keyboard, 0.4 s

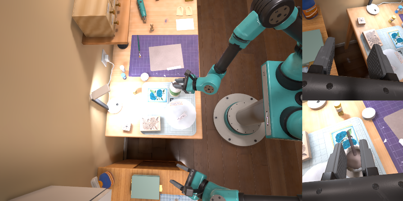R 83 948 344, -86 46 21, 24 0 97, 25. L 53 767 -110, -80 46 38, 43 0 90, 56. Camera 1118, -7 97 25, 100 7 0

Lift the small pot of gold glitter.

R> d3 r2 s1 z8
